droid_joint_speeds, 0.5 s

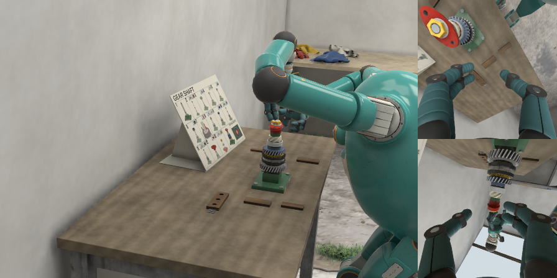R joints 20 89 -18 133 -1 25 -34, 376 -129 186, 26 96 -10, -95 23 -23, 56, tips 0 -37 145, 12 36 146, -12 36 146. L joints 120 65 -60 124 -63 100 -130, 353 118 270, 0 0 -100, -75 66 1, 45, tips 0 32 146, 12 -31 146, -12 -31 146. Torso joints 411. Camera 60 1807 766, 28 -91 -32, -95 -31 3

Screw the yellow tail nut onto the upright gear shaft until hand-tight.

[-0.19, 0.05, 0.17, -0.05, 0.07, 0.12, -0.07, 0.56, 0.000, 0.000, 0.000, 0.000, 0.000, 0.000, 0.000, 0.000, 0.000, -0.07, 0.36, 0.08, 0.16, 0.10, 0.02, -0.18, 0.64, 0.000, 0.000, 0.000, 0.000, 0.000, 0.000, 0.000, 0.000, 0.000, 0.000]
